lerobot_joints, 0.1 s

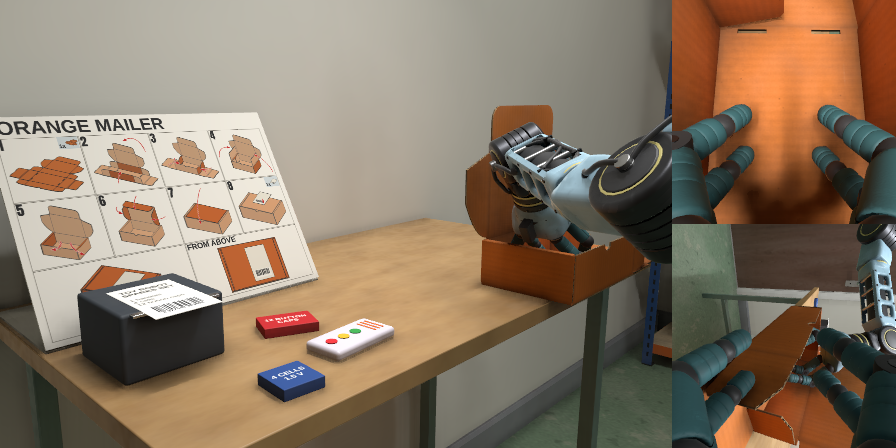R joints -34 26 11 119 100 -78 -90, 289 -147 848, 14 94 -31, 4 30 95, 47, tips 18 -31 131, 19 32 131, -19 31 131, -19 -32 131. L joints 31 27 -51 98 68 -75 39, 411 -3 808, -9 -57 -82, -99 15 0, 47, tips 19 32 131, 19 -31 130, -19 -32 131, -19 31 131. Torso joints 690. Base. Camera 120 947 1057, 60 -78 -19, -79 -61 -1
{"right_j1.pos": -33.7, "right_j2.pos": 25.6, "right_j3.pos": 10.9, "right_j4.pos": 118.7, "right_j5.pos": 99.7, "right_j6.pos": -77.8, "right_j7.pos": -89.8, "right_grip.pos": 42, "right_thumb_x.pos": 18.0, "right_thumb_y.pos": -31.5, "right_thumb_z.pos": 131.3, "right_index_x.pos": 18.6, "right_index_y.pos": 32.1, "right_index_z.pos": 131.4, "right_middle_x.pos": -18.6, "right_middle_y.pos": 31.4, "right_middle_z.pos": 130.9, "right_ring_x.pos": -18.6, "right_ring_y.pos": -31.9, "right_ring_z.pos": 130.8, "left_j1.pos": 31.5, "left_j2.pos": 26.9, "left_j3.pos": -51.3, "left_j4.pos": 97.8, "left_j5.pos": 67.7, "left_j6.pos": -74.7, "left_j7.pos": 38.7, "left_grip.pos": 42, "left_thumb_x.pos": 18.7, "left_thumb_y.pos": 32.1, "left_thumb_z.pos": 130.7, "left_index_x.pos": 18.6, "left_index_y.pos": -31.2, "left_index_z.pos": 130.5, "left_middle_x.pos": -18.6, "left_middle_y.pos": -32.1, "left_middle_z.pos": 131.0, "left_ring_x.pos": -18.6, "left_ring_y.pos": 31.1, "left_ring_z.pos": 131.2, "t1.pos": 689.8, "forward.pos": 0.0, "left.pos": 0.0, "turn_left.pos": 0.0}

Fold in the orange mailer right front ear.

{"right_j1.pos": -22.7, "right_j2.pos": 26.8, "right_j3.pos": 6.5, "right_j4.pos": 112.0, "right_j5.pos": 98.9, "right_j6.pos": -77.8, "right_j7.pos": -86.3, "right_grip.pos": 42, "right_thumb_x.pos": 18.2, "right_thumb_y.pos": -31.6, "right_thumb_z.pos": 130.5, "right_index_x.pos": 18.6, "right_index_y.pos": 31.8, "right_index_z.pos": 130.9, "right_middle_x.pos": -18.6, "right_middle_y.pos": 31.8, "right_middle_z.pos": 130.9, "right_ring_x.pos": -18.6, "right_ring_y.pos": -32.2, "right_ring_z.pos": 130.8, "left_j1.pos": 30.9, "left_j2.pos": 26.9, "left_j3.pos": -51.5, "left_j4.pos": 97.2, "left_j5.pos": 67.3, "left_j6.pos": -73.7, "left_j7.pos": 38.0, "left_grip.pos": 42, "left_thumb_x.pos": 18.7, "left_thumb_y.pos": 32.3, "left_thumb_z.pos": 130.7, "left_index_x.pos": 18.6, "left_index_y.pos": -31.5, "left_index_z.pos": 130.5, "left_middle_x.pos": -18.6, "left_middle_y.pos": -35.0, "left_middle_z.pos": 131.3, "left_ring_x.pos": -18.6, "left_ring_y.pos": 34.5, "left_ring_z.pos": 132.3, "t1.pos": 689.1, "forward.pos": 0.0, "left.pos": 0.0, "turn_left.pos": 0.0}
